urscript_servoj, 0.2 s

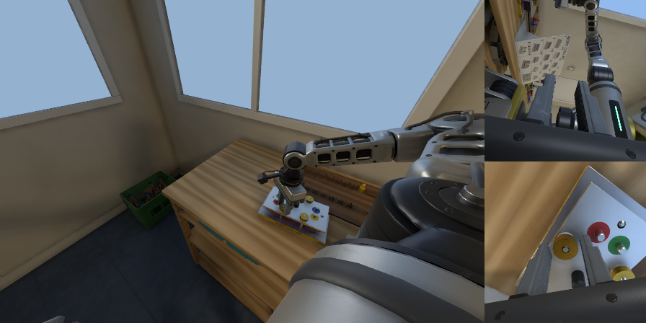R joints 84 97 -108 125 77 -71 -34, 276 -402 868, -1 0 -100, 90 -43 0, 34. L joints 103 52 -147 109 -159 -65 127, 302 102 1001, -32 -95 0, -1 0 100, 25. Torso joints 429. Base. Camera 105 -58 1318, 60 -54 -59, -67 -75 0
servoj([1.4697, 1.6861, -1.8821, 2.1733, 1.3395, -1.2338, -0.5960]) # right
rq_move(175) # right
servoj([1.8058, 0.9130, -2.5611, 1.8972, -2.7790, -1.1406, 2.2186]) # left
rq_move(198) # left
set_torso([0.429])
set_base([0.000, 0.000, 0.0000])

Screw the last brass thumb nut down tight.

servoj([1.4262, 1.6848, -1.8423, 2.1754, 1.3373, -1.2286, -1.1149]) # right
set_base([0.000, 0.000, 0.0003])
